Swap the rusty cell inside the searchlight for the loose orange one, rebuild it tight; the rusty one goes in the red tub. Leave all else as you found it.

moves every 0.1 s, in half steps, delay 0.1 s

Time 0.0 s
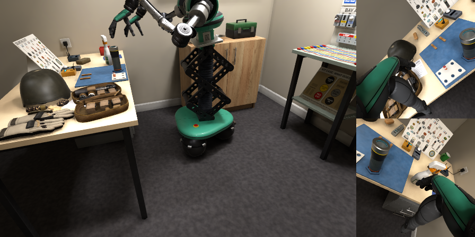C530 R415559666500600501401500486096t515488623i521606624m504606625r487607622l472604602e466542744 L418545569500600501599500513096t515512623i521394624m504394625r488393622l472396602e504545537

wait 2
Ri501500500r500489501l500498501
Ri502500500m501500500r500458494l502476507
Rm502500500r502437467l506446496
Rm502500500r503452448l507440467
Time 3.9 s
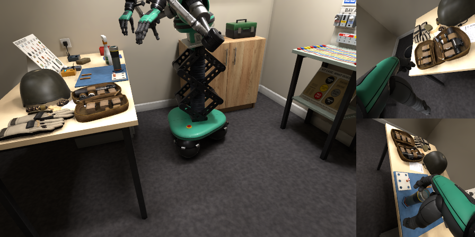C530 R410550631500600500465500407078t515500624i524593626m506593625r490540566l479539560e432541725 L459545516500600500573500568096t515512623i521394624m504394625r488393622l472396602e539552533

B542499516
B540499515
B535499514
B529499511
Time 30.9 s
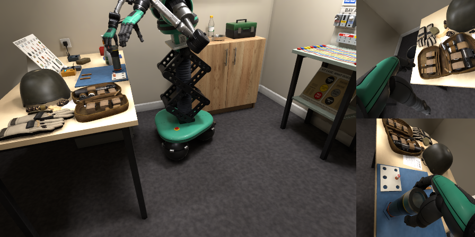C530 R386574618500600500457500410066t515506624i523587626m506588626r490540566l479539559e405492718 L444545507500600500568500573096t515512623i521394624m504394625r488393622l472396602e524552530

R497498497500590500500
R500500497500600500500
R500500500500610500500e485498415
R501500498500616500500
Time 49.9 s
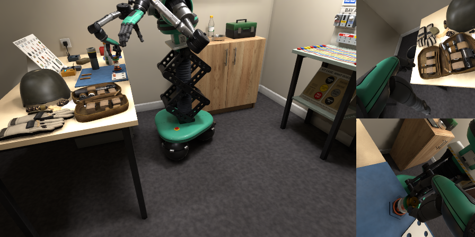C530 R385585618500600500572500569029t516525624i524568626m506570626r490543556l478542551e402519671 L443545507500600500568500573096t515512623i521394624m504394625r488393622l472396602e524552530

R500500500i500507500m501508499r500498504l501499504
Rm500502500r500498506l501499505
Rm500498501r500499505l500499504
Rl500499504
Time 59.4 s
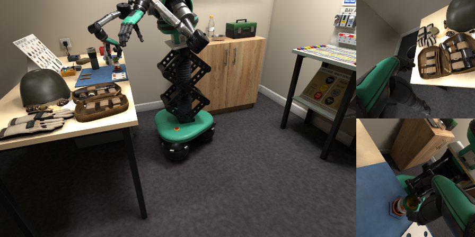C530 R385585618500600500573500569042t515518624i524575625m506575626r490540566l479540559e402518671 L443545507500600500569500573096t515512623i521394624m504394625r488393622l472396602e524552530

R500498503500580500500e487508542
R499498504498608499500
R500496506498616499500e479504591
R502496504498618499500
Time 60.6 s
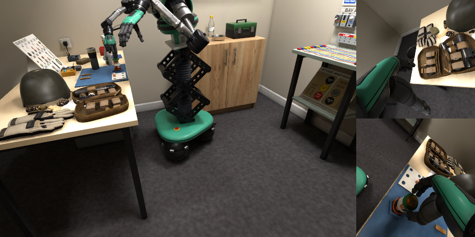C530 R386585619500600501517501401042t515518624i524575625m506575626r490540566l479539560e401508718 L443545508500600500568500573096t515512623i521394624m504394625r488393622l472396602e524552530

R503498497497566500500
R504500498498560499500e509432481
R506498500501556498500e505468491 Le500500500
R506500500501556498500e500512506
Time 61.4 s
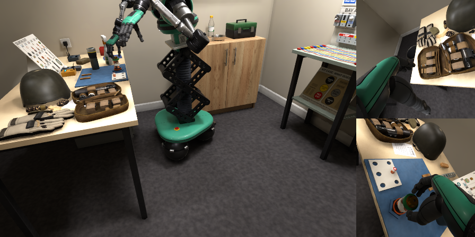C530 R387585619501600500429501429042t515518624i524575625m506575626r490540566l479539560e401503715 L443545508500600500569500573096t515512623i521394624m504394625r488393622l472396602e524552530

R497498495500612500500
R497500495502616501500e484518398
R498502496502618501500
R500502497503618500500e496528395
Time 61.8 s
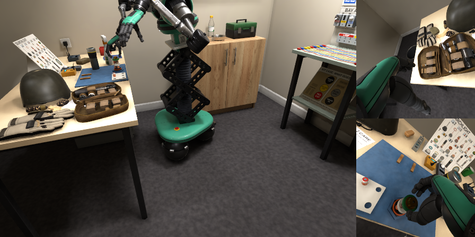C530 R386585618500600499400500500042t515518624i524575625m506575626r490540566l479539560e398507698 L443545507500600500568500573096t515512623i521394624m504394625r488393622l472396602e524552530

R498502499501618498500t500503500i500497500m500497500
R498502499503616497500t500505500i500495500m500494500e509538412
R499504502503616497500i500495500
R497502500503616497500t500504500i500495500m500494500e515532428
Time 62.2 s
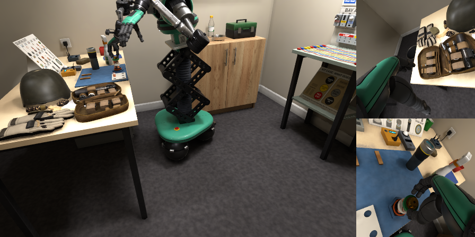C530 R385585617500600499431501572033t515522624i524571625m506570626r490540566l479539560e399515681 L443545507500600500568500573096t515512623i521394624m504394625r488393622l472396602e524552530

R499504502501610498500t500504500i500495500m500494500
R500500500501570498500t500504500i500495500m500494500
R502502501501528498500t500504500i500495500m500499499
R500500500500502500500t500504500i500495500
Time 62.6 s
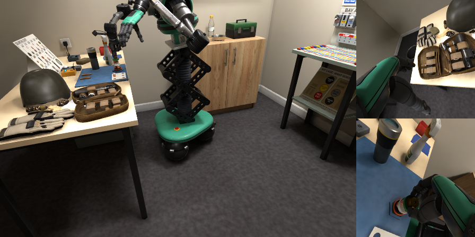C530 R385585618500600500476500597023t515527624i524565625m506565626r490540566l479539560e401519674 L443545507500600500569500573096t515512623i521394624m504394625r488393622l472396602e524552530

R500500500t500505500i500495500
R500498500500496500500t500505500i500499500
Rt500501500i500498500
R500500500500496500500t500505498i499496498m500497499r500500499l500500499
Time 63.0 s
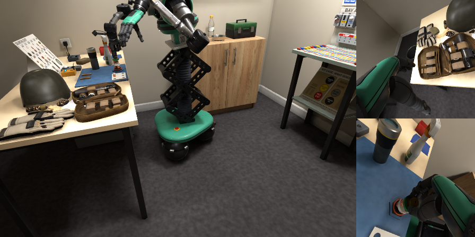C530 R385585618500600500474500597020t515530625i524563626m506567625r490540566l479539560e401519674 L443545507500600500568500573096t515512623i521394624m504394625r488393622l472396602e524552530

R501500498500490500500t501510497i499493498m500494498r500500497l501500497
R503500500500452500500t501512496i499493497m500494498e494478516
R504498498499412502500i499493498r500500497l501501497
R504498501499386502500t500509498i499494499r500500497e485454559
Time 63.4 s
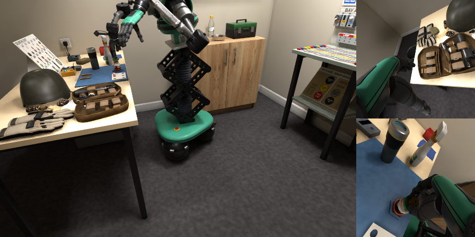C530 R385586617500600500446500584017t516531624i524561625m506565625r490540563l479539557e400515677 L443545507500600500569500573096t515512623i521394624m504394625r488393622l472396602e524552530

R504498501500382500500t500510497m500494498r500500497l500500498
R506498502500380500500t500511497i498494498r500500497l500500498e491454580
R506498502500382500500r500500497l500500498
R505498504499384502500i499494498l500501498e501466599
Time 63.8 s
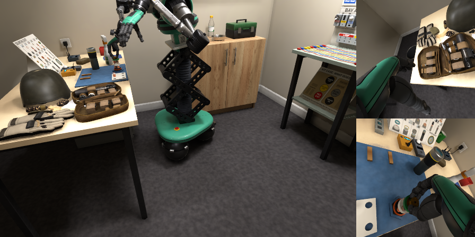C530 R386585617500600500402500517017t516531624i524561625m507565625r491540559l479540554e398507692 L443545507500600500569500573096t515512623i521394624m504394625r488393622l472396602e524552530

R505498504499388502500r499501498l500501498
R502498504499394502500e512478593
R502498504500400500500
R499498504498406499500t499511497r500501499l500501499e517482568
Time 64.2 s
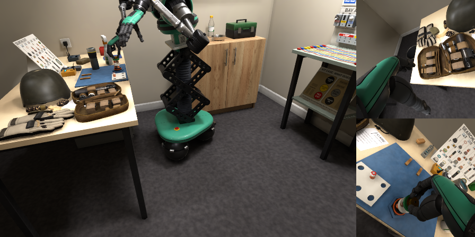C530 R387585618500600501416500446017t516531624i524561625m507565625r490541557l479541552e400503710 L443545508500600500569500573096t515512623i521394624m504394625r488393622l472396602e523552530

R499498504498410499500
R497498503498420499500
R497498503498430499500r500502499e509464505
R496498502498438499500
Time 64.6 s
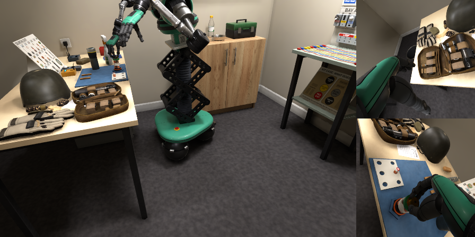C530 R387586619500600501459501409017t515531624i524560625m507565625r490542556l478542551e402498716 L443545508500600500568500573096t515512623i521394624m504394625r488393622l472396602e524552530

R493498502497444500500e502496504
R494498500499446502500e494550519
R494498500500444500500e492584530
R495498503500432500500t499509497i499495498
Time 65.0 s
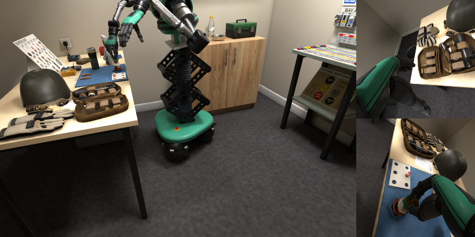C530 R387586619500600501497501400017t515531624i524560625m507565625r490543556l478542551e402504718 L443545507500600500569500573096t515512623i521394624m504394625r488393622l472396602e524552530

R495498503500420500500t500510497
R496498502500410500500t500511497
R497498500500404500500
R497498500500396500500e485534423
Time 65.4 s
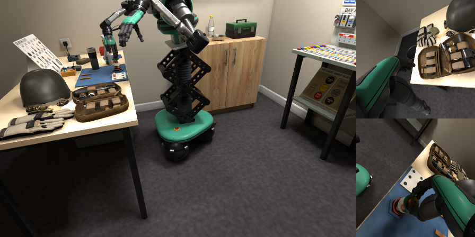C530 R386585619500600500553500415017t515531624i524560625m507565625r490543556l478542551e400518713 L443545507500600500568500573096t515512623i521394624m504394625r488393622l472396602e523552530

R498498499500390500500
R497498497502384501500e491510386
R498500496502382501500
R498498496500380503500e508494379
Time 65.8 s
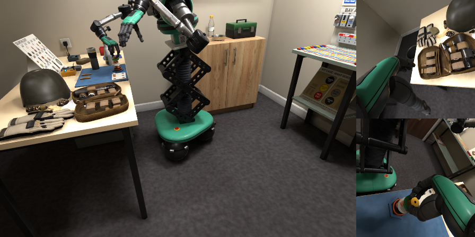C530 R385585619500600499597499477017t515531624i524560625m507565625r490543556l478542551e398521693 L443545507500600500568500573096t515512623i521394624m504394625r488393622l472396602e523552530

R500500497502380501500e517484384
R497498497502380504500
R498498496503384505500t500509498i499496499m500495499
R498498496505420504500t500503499i500498499m500498499e517486451
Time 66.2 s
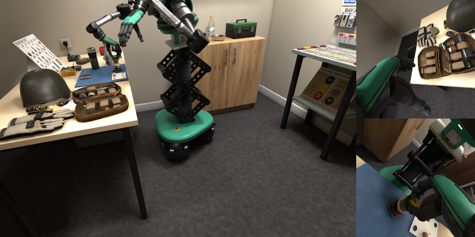C530 R385585618501600498583500555017t516531624i524560625m507565625r490543556l478542551e401519674 L443545507500600500569500573096t515512623i521394624m504394625r488393622l472396602e524552530

R498498499503462503500t500499500i500501500m500501500
Ri500501500
R499500502502496501500t499499500i500502500m500502500
Rt499498500i500502500m500502500
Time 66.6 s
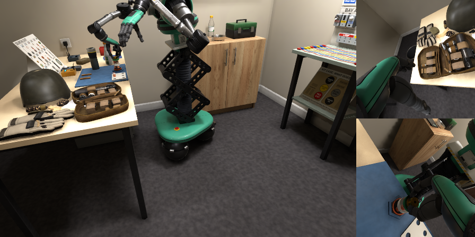C530 R385585618501600499573500569020t516529624i525563625m507567625r490543556l478542551e402518671 L443545508500600500568500573096t515512623i521394624m504394625r488393622l472396602e524552530

Rt499494500i500506500m500505500r500500501l500500501
Rt500490500i500513500m500509500r500498504l501498503
Ri499513500m500507500r500499503l501498505
Rt500495500i499506500m500503500r500498506l500499504
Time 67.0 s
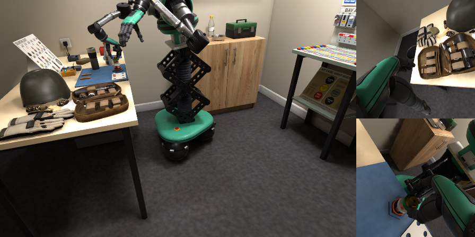C530 R385585618501600500572500569039t515520624i525575625m507575625r490541559l479540554e402518670 L443545507500600500568500573096t515512623i521394624m504394625r488393622l472396602e524552530

R500498500500502500500r500500504
R500498500500536500500r500500503l500500502
R500498503500580500500r500500502
R499498504500608500500r500500502l500500502e480508571
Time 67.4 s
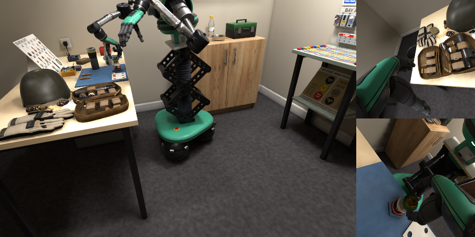C530 R385585618500600500587500549042t515519624i524576625m507576625r490541564l478540557e401519674 L444545507500600500569500573096t515512623i521394624m504394625r488393622l472396602e524552530

R500496506500616500500r500500502
R502494504500618500500e483496607
R502496504498618499500r500499501
R503496503498616499500l501499501e499490619
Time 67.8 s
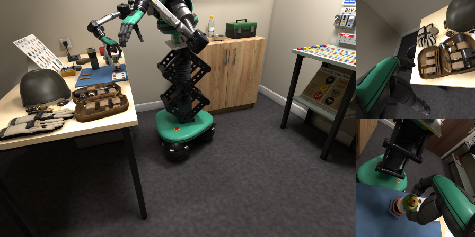C530 R385585619499600501596501472042t515518624i524576625m507576625r490541566l478540559e397519693 L443545507500600500569500573096t515512623i521394624m504394625r488393622l472396602e523552530

R503498503497616500500
R503496503497618500500e514472608
R504498501496616499500
R506496500496602499500e518442564
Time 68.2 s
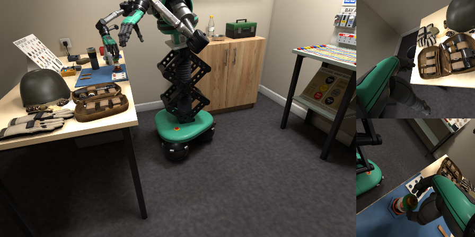C530 R386585619500600501546502411042t515518624i524576625m507576625r490540566l479539559e400514714 L443545508500600500569500573096t515512623i521394624m504394625r488393622l472396602e523552530

R504498498497586500500
R503498497497574500500e512418505
R504500498498566499500
R504498498498560499500e510428482
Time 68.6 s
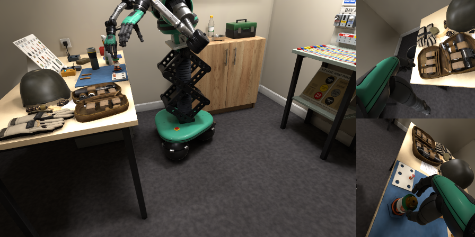C530 R386585619500600500493500400042t515518624i524576625m507576625r490540566l479539559e402499717 L443545507500600500568500573096t515512623i521394624m504394625r488393622l472396602e524552530

R504498498500556500500e504472493
R504500498500554500500e499514507 Le500498500
R503500500500562500500e493554517
R500500500500584500500e488568508
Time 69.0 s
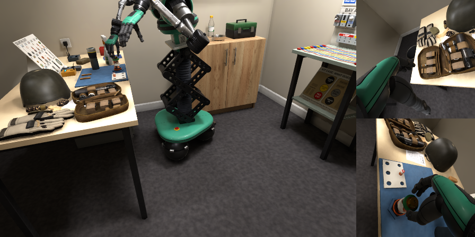C530 R387585619500600501456501410042t515518624i524576625m507576625r490540566l479539559e402499717 L443545507500600500569500573096t515512623i521394624m504394625r488393622l472396602e524552530

R497500497500604500500
R497496495499614502500
R498498493500618500500e480520411
R498500496500618500500
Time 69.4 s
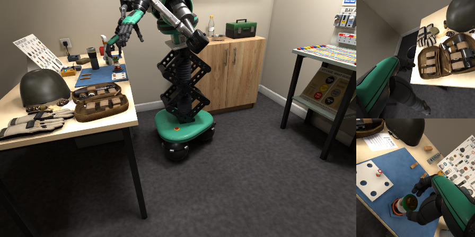C530 R387584618501600499406500465042t515518624i524576625m507576625r490540566l479539559e399509708 L443545507500600500568500573096t515512623i521394624m504394625r488393622l472396602e523552530

R497502497503618500500e491512389
R498504499503616500500e497516394
R497500497503616500500t500504500i500497500m500496500
R498502499501616498500t500505500i500495500m500495500e509538412
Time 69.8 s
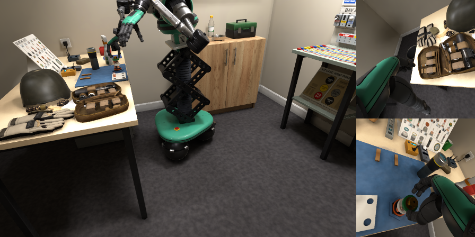C530 R386585618499600499410500543040t515519624i524575625m507574625r490540566l479539559e398513688 L443545507500600500569500573096t515512623i521394624m504394625r488393622l472396602e524552530

R498504499503618497500t500505500m500495500e513534421
R497504500503618497500t500504500i500496500m500495500e517530429
R499502502501602498500t500504500i500496500m500495500
R500500500501560498500t500504500i500496500m500495500
